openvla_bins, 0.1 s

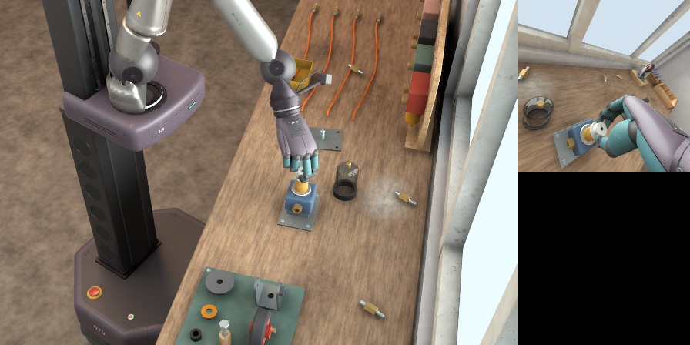R 96 -4 1485, -1 70 71, 38 66 -65, 16, tips 14 31 124, 25 63 126, 6 62 125, -10 43 56, -22 41 51. Base. Camera 1179, 1 -70 -71

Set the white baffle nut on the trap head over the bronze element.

128 128 128 128 159 159 3 128 128 128 128 128 128 128 128 128 128 128 128 128 128 128 128 128 128
